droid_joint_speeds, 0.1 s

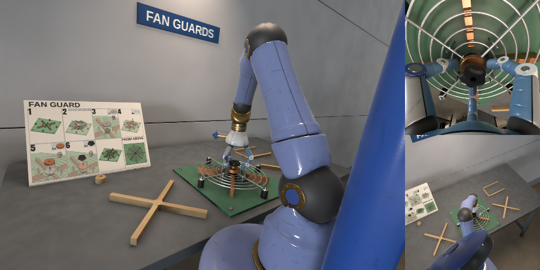R joints 5 30 -30 103 17 53 38, 460 -215 71, -2 0 -100, 17 -99 0, 58, tips 0 -37 138, 32 18 139, -32 19 138. Torso joints 515. Base. Camera -96 388 395, 77 -59 -25, -58 -81 10

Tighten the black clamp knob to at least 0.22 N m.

[0.24, -0.02, 0.27, -0.07, -0.12, 0.07, -2.01, 0.59, 0.000, 0.000, 0.000, 0.000, 0.000, 0.000, 0.000, 0.000, 0.000, -0.010, 0.000, 0.000, 0.00]
